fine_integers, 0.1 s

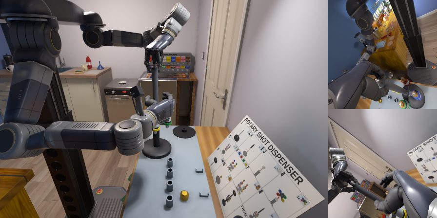R 440 -175 355, -29 96 1, 96 29 -1, 44, tips 15 17 124, 24 77 126, 6 76 125, -10 40 66, -21 39 59. L 422 -33 431, 0 -1 -100, 78 62 -1, 18, tips 16 -29 125, 24 -63 125, 6 -63 125, -10 -42 56, -22 -42 51. Base. Camera 485 -735 565, -3 91 -42, 100 3 0
44018,-17526,35528,-9923,-13114,-9888,4414,1499,1721,12436,2356,7676,12590,606,7593,12505,-976,4030,6616,-2107,3880,5935,42200,-3326,43051,-13655,-28291,141,1844,1614,-2946,12451,2382,-6252,12549,595,-6328,12543,-1001,-4234,5601,-2200,-4226,5093,0,0,0

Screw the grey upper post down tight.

44042,-17655,35537,-9924,-13112,-9892,4442,1501,1662,12445,2350,7703,12593,601,7549,12534,-979,4035,6634,-2149,3882,5901,42156,-3448,43093,-16040,-26944,9,378,1528,-4114,12154,2260,-5582,12352,588,-5796,12344,-1051,-4186,5660,-2164,-4227,5079,10,4,-2
